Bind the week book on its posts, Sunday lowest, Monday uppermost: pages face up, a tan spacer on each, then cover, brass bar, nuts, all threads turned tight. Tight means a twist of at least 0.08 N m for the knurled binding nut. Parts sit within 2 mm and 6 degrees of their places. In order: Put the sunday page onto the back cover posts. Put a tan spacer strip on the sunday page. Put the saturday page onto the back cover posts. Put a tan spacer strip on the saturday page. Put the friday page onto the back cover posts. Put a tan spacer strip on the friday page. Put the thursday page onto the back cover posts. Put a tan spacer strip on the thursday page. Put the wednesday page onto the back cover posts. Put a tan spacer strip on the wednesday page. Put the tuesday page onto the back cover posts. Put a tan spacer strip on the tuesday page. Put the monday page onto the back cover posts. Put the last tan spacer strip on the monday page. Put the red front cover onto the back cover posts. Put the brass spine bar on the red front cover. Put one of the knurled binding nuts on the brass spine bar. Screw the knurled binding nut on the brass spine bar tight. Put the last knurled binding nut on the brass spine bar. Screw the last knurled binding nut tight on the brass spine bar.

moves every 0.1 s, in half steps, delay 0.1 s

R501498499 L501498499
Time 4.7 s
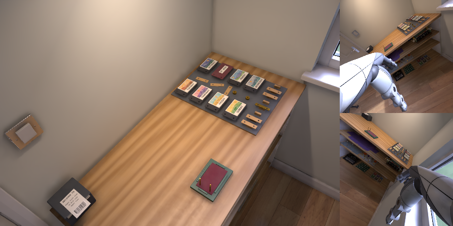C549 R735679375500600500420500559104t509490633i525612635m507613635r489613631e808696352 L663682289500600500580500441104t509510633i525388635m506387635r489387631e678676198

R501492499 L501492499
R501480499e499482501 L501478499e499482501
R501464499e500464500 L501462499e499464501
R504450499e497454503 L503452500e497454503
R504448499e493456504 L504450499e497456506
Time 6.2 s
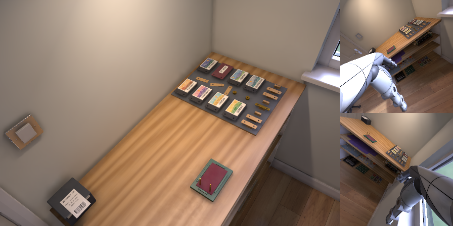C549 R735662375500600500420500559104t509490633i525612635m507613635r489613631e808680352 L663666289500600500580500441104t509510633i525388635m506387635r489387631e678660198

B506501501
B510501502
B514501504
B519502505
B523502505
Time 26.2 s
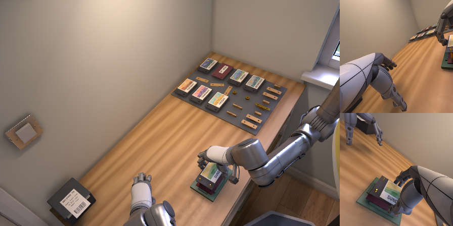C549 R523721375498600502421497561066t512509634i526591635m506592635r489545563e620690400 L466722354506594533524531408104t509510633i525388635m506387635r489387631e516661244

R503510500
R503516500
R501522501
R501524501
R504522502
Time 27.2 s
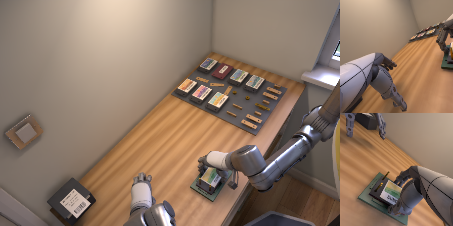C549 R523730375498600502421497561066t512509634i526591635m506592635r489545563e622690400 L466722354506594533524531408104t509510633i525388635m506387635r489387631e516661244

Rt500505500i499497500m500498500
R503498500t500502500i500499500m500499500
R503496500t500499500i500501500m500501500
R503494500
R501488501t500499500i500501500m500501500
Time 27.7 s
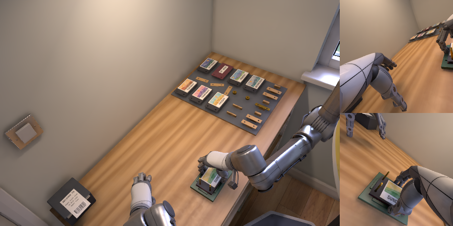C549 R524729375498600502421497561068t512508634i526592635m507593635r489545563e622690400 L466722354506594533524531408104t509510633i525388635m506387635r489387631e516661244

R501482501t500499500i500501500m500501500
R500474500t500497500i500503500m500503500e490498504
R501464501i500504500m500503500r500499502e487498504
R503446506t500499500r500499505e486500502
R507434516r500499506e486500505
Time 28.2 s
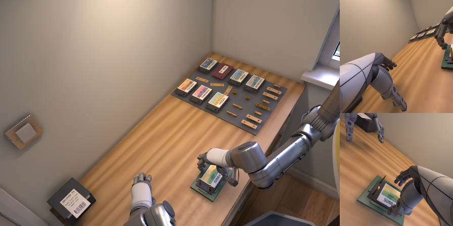C549 R523721375498600502421497561075t511505634i526596635m507596635r489544565e620690400 L466722354506594533524531408104t509510633i525388635m506387635r489387631e516661245

R514450547m500501500r500499505e503496527
R522478581r500499503e525490553
R526498597r500500502e539484565
R527504601e545480565
R530506598e548476565
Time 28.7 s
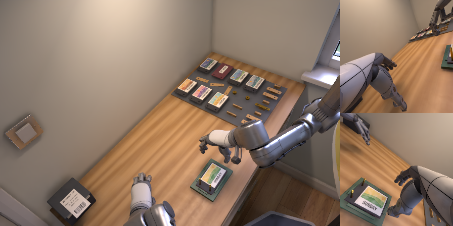C549 R528714393498600501421498561075t511505634i526597635m507597635r490543571e628687413 L466722354506594533524531408104t509510633i525388635m506387635r489387631e516661244

R534508594e551472562
R538506593e556468560
R546508592e561464555
R554508586e568460551
R563506578500502500500e574456543
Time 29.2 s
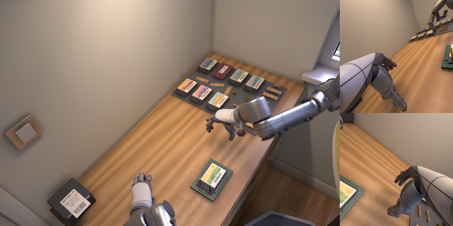C549 R540717421498600501421498561075t511505634i526597635m507597635r489544571e645678429 L466722354506594533524531408104t509510633i525388635m506387635r489387631e516661244

R575506564e583450532
R585506552
R591506538
R590504525
R574506518
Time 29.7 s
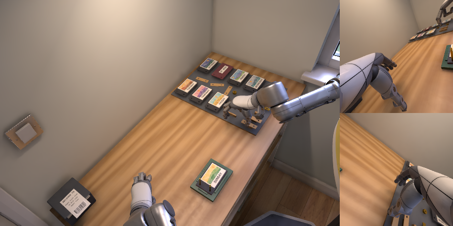C549 R560719433498600501421498562075t511505634i526597635m507597635r489544571e670663434 L467722354506594533524531408104t509510633i525388635m506387635r489387631e516661245

R556510513
R535514508
R518516505
R508512500
Re498498507
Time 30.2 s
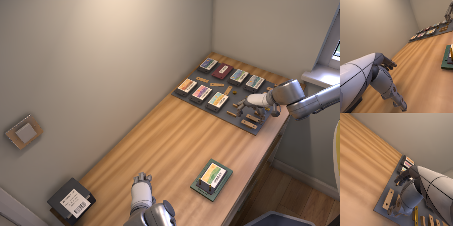C549 R570722436498600501421498562075t511505634i526597635m507597635r489544571e678658432 L466722354506594533524531408104t509510633i525388635m506387635r489387631e516661245

R501498499
hold
R501498499
hold
R502498496
hold
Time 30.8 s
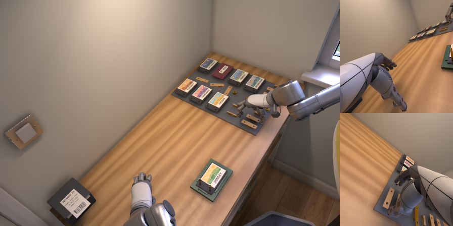C549 R571722436498600501421498562075t511505634i526597635m507597635r489544571e678658433 L466722354506594533524531408104t509510633i525388635m506387635r489387631e516661245

hold
hold
R501510499
R501520499
R500526500
R500528500500498500500
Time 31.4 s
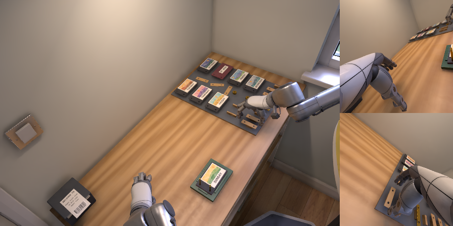C549 R571725436498600501421498562075t511505634i526597635m507597635r489544571e677659431 L466722354506594533524531408104t509510633i525388635m506387635r489387631e516661245

R501524499
R501516499
R501512499
R501506499
R501502499
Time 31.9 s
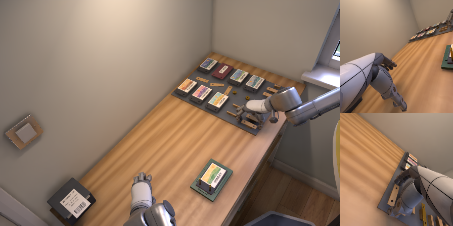C549 R570731436498600501421498561075t511505634i526597635m507597635r489544571e677661429 L466722354506594533524531408104t509510633i525388635m506387635r489387631e516661245

hold
hold
hold
Rt500503500i500496500m500497500
Rt501504500i500494500m500495500
Rt501504500m500495500
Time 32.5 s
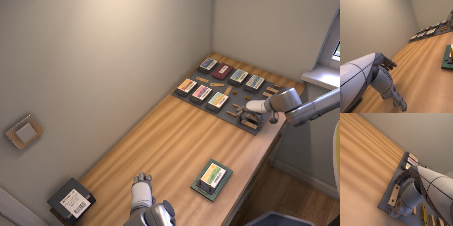C549 R570731436498600501421498561069t512508634i526593635m507593635r489544571e677661429 L466722354506594533524531408104t509510633i525388635m506387635r489387631e516661245

Rt501504500i500495500m500495500
Rt500499500i499500500m500499500
Rt500504500i499498500m500499500
Rt500506500m500499500r500500497
hold
Rt500506500i500497500m500497500r500500497
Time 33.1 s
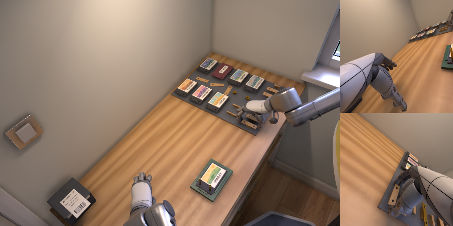C549 R570731436498600501421498561067t512508634i525592635m507592635r490544569e677661429 L466722354506594533524531408104t509510633i525388635m506387635r489387631e516661245

Rt500506500r500500497
Rt500505500
Rt500506500r500501498
hold
R501494499
R501486499
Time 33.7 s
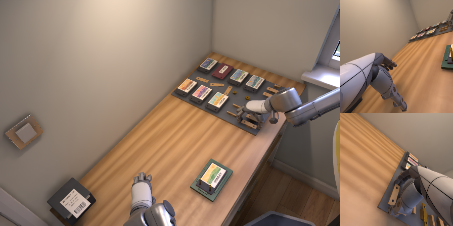C549 R570731436498600501421498561067t512509634i526592635m507592635r489545565e677661430 L466722354506594533524531408104t509510633i525388635m506387635r489387631e516661245

R501478499
R500468497
R493458496t500506500r500500499
R478448491t500506500e480500522
R457452483t500506500i500497500e456520523
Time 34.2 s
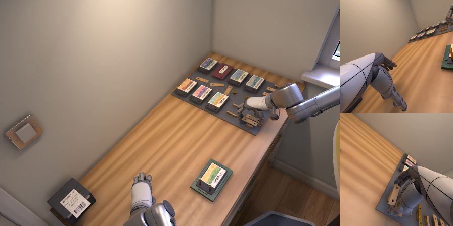C549 R569723436498600501421498561067t512509634i526592635m507592635r489545565e676659433 L467722354506594533524531408104t509510633i525388635m506387635r489387631e516661245

R430468475t500506500e427544514
R415482465t500505500e408558502
R409488456t499506500e400560490
R414490447t499506500e399560480
R420492435t499506500e400556470
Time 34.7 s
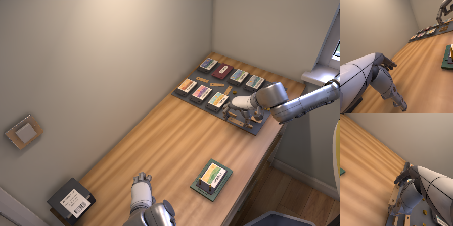C549 R546716426499600501421498561067t512509634i526591635m507592635r490545564e653674432 L466722355506594533524531408104t509510633i525388635m506387635r489387631e516661245

R428492427t499506500e406550462
R436490420t499505500e414542455
R446490414t499505500e421538448
R454490408t499506500e428534444
R464490404t499506500e435528440
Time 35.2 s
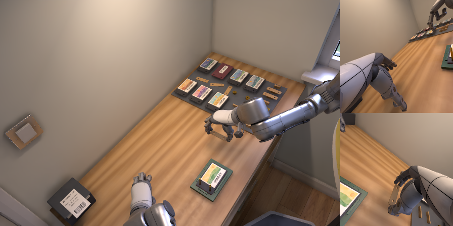C549 R529714404498600501421498561067t512509634i526591635m507592635r490545564e630685419 L466722354506594533524531408104t509510633i525388635m506387635r489387631e516661244

R470490402t499506500e442524436
R476492402t499506500e447520435
R477492403500498500500t499506500e448514436
R477494412t499506500e454510439
R480500423t499506500i500497500e460506447
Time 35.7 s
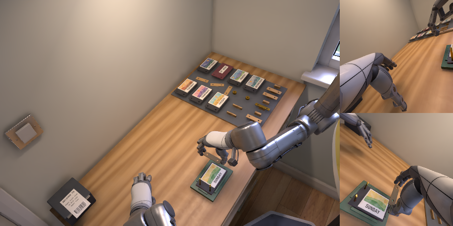C549 R522712380498600502421498561067t512509634i526591635m507592635r490545564e616690401 L466722354506594533524531408104t509510633i525388635m506387635r489387631e516661244

R483506439t499505500e470504460
R487514460t499505500e480502473
R491518476t499506500e489500486
R496516487t499506500
R497512494t499506500
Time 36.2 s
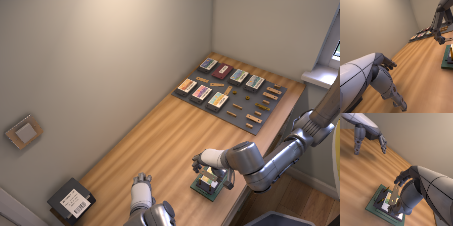C549 R518716367499600502421498561067t512509634i526591635m507592635r490545564e611690394 L466722354506594533524531408104t509510633i525388635m506387635r489387631e516661245

R499508496t499506500
R501504499t499506500
R503502500t499506500
Rt499506500
Rt499506500
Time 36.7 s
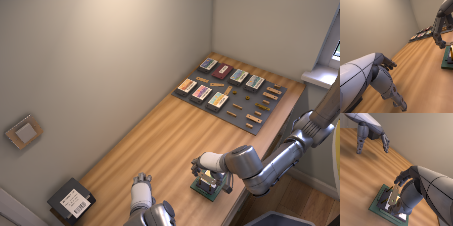C549 R517718366498600502421498561067t512509634i526591635m507592635r490545564e611690394 L466722354506594533524531408104t509510633i525388635m506387635r489387631e516661245

Rt499506500
Rt499506500
Rt499506500
R503498503t499506500
R504498504t499506500
Rt499506500
Rt499506500
Rt499506500
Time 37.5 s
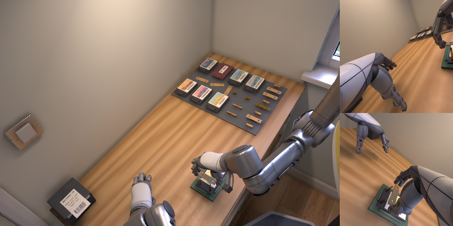C549 R517718367498600501421498561067t512509634i526591635m507592635r490545564e612690394 L466722354506594533524531408104t509510633i525388635m506387635r489387631e516661245

R500498500t499506500
R497498497t499506500
R496498493t499506500
R493500490t499506500
R493502490t499506500
R496502493500502500500t499506500
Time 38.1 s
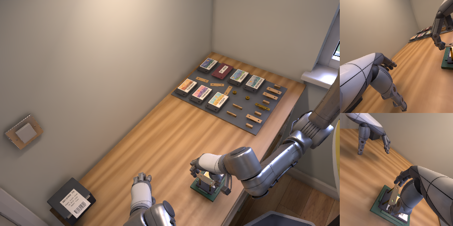C549 R516718365499600502421498561067t512509634i526591635m507592635r490545564e610690392 L466722354506594533524531408104t509510633i525388635m506387635r489387631e516661245

R499502496t499506500
R499502499t499506500
R500504500t499506500
Rt499506500
R503502500t499506500
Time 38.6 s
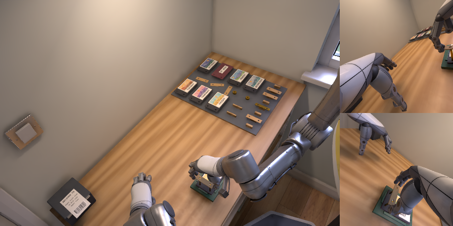C549 R515719364499600502421498561067t512509634i526591635m507592635r490545564e609690391 L466722354506594533524531408104t509510633i525388635m506387635r489387631e516661245

R501500501t499506500
R503500503t499506500
R506500503t499505500
R506500500t499506500
R503500500t499506500
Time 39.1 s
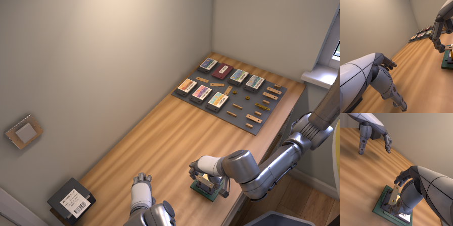C549 R515719364499600502421498561067t512509634i526591635m507592635r490545564e610690392 L466722354506594533524531408104t509510633i525388635m506387635r489387631e516661245

R500502500t499506500
Rt499506500
Rt499506500
Rt499506500
Rt499506500
Rt499506500
R503500500t499506500
Rt499506500
R503500503t499506500
